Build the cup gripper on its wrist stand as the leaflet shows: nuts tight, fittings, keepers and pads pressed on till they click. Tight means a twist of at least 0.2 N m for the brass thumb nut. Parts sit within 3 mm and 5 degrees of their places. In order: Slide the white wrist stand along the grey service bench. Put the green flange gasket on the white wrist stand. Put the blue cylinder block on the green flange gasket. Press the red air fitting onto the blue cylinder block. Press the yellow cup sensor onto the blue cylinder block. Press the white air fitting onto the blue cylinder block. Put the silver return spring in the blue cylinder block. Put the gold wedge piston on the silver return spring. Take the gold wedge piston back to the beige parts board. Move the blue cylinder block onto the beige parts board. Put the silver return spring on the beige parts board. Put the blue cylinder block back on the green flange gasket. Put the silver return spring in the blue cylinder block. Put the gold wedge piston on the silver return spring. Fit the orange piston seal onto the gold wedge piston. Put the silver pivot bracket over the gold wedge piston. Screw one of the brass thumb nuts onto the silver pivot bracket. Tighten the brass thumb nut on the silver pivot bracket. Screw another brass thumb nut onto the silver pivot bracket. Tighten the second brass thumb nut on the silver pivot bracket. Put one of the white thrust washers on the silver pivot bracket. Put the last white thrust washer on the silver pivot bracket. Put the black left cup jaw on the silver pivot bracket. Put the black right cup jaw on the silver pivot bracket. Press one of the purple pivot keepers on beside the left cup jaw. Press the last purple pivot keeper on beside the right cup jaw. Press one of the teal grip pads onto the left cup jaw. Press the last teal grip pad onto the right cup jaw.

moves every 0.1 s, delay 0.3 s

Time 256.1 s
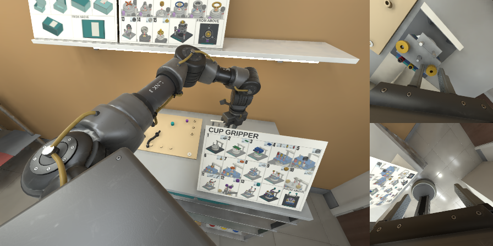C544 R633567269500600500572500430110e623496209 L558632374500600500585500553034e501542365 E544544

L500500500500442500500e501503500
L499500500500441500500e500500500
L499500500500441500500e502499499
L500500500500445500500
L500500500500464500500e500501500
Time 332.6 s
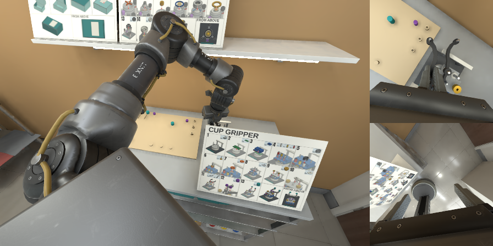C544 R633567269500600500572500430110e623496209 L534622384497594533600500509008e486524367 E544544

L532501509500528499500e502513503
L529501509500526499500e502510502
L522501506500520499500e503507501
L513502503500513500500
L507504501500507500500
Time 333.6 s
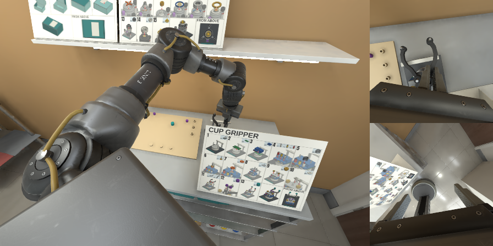C544 R633567269500600500572500430110e623496208 L557624389518594528583500445008e489533368 E544544

hold
L500500500500501500500
L500500500499502500500
L500500500499502500500
hold
L500501499
L500503499
L500505499
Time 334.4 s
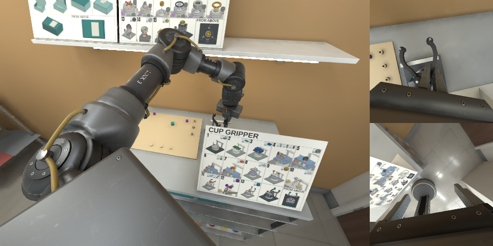C544 R633567269500600500572500430110e623496208 L557624389519595527582500443008e489533369 E544544

L500505500
L500505500
L500505500
L500505500
L500505500
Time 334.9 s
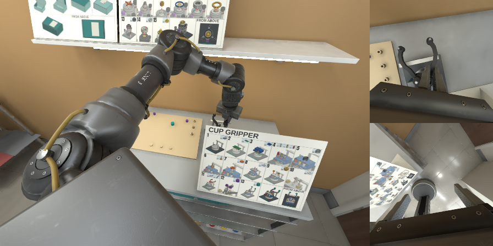C544 R633567269500600500572500430110e623496209 L557626389519595527582500443008e489534369 E544544

L500505500
L500505500
L500505500
L500506500
L500506499
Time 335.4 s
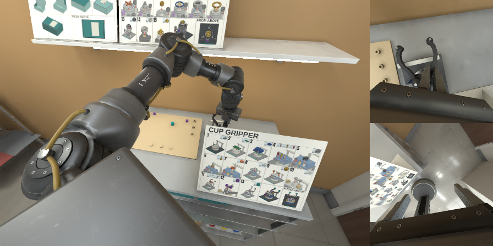C544 R633567269500600500572500430110e623496209 L557629389519595527582500443008e490536369 E544544

L500505500
L500504500
L500503500
hold
L500502500499500500500
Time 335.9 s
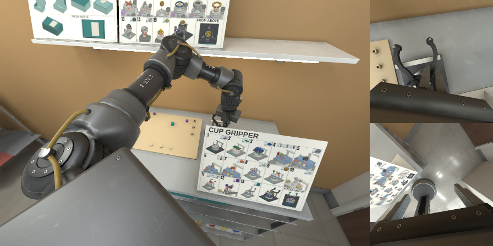C544 R633567269500600500572500430110e623496208 L557632389519595526582500443008e490538369 E544544

L500502500499501500514
L500502500499501500509
hold
L500501500
hold
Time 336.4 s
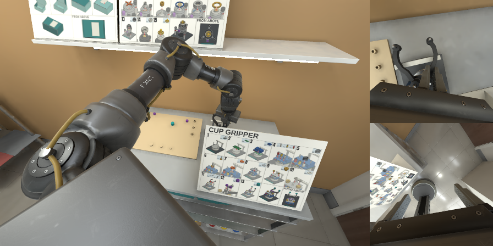C544 R633567269500600500572500430110e623496209 L557632389520594526582499443008e490538370 E544544

hold
hold
hold
hold
L500490500
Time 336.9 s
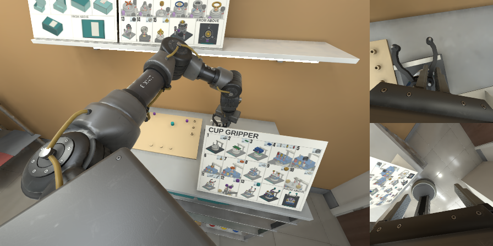C544 R633567269500600500572500430110e623496209 L557633389519595526582499442017e490538369 E544544

L498481500501499500500
L489477500504497499500
L477480500506494498500
L463483502509490497500e473484505
L451489503509487498500
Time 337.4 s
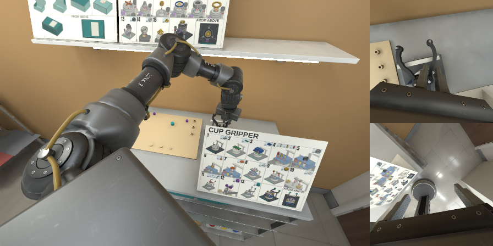C544 R633567269500600500572500430110e623496208 L557628389519594527582499443017e489536369 E544544

L445498505506485498500
L444505506501484498500
L444511508498485499500
L445513510497485499513
L445515513498485499500
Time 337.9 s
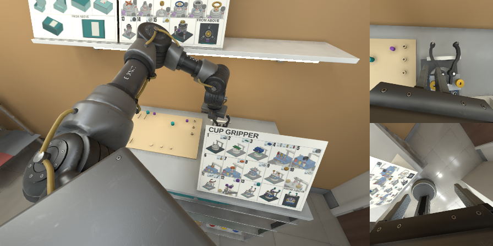C544 R633567269500600500572500430110e623496209 L532623391515589542593501464017e470530374 E544544

L446515515498485499500
L447514517498485500500
L448514520498485500500e456520499
L449514523498485499500
L449514525498485499500
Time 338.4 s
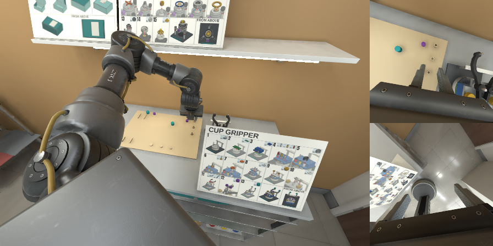C544 R633567269500600500572500430110e623496209 L507629397507591541599498487030e452535376 E544544

L451514527498485499500
L452514527498485499500
L454514529498485499500
L455513532498485500500
L457514533498485500500
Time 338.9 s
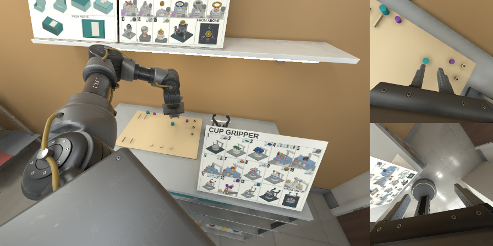C544 R633567269500600500572500430110e623496208 L482637410498592538599497514030e432544374 E544544

L458514534499485499500
L459514535498485499500
L461512535497486500500
L469510530497488501500
L477508522497491501500
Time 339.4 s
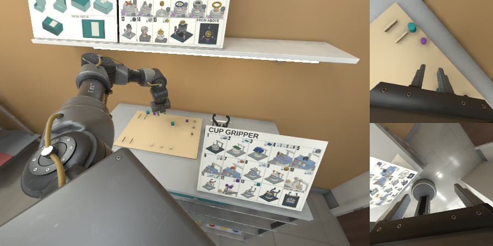C544 R633567269500600500572500430110e623496208 L457645429489594532591497542030e424550372 E544544

L487505513497495501500
L493502507498497500500
L497500503
hold
hold
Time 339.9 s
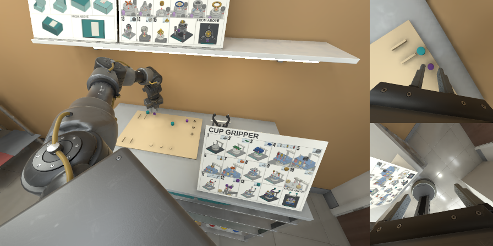C544 R633567269500600500572500430110e623496208 L447649439484596524584500554030e431554374 E544544

hold
hold
L501505500
L500510500
L500513500
L500513500
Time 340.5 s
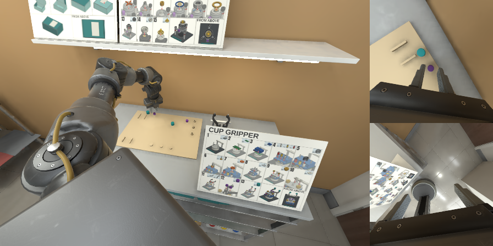C544 R633567269500600500572500430110e623496208 L446649439484596525584500555030e431554374 E544544

L500510499
L501506500
hold
hold
hold
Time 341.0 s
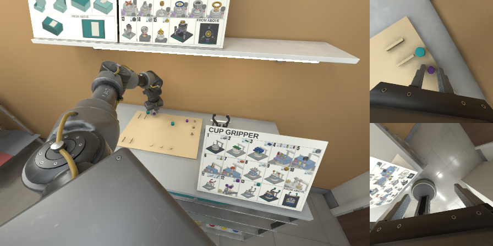C544 R633567269500600500572500430110e623496208 L446654439484596524584500555030e433558374 E544544

L499499500500500500470
hold
hold
L500500499
hold
hold
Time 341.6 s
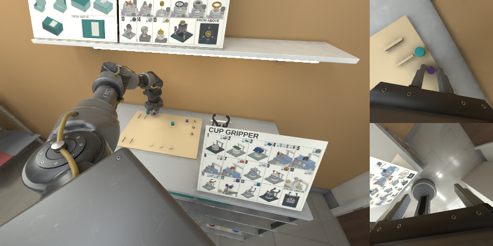C544 R633567269500600500572500430110e623496208 L446655439484596525584500555022e434558374 E544544

hold
hold
L502492498
L506484494500501500500
L514481484500504500500
L523483474500506501500
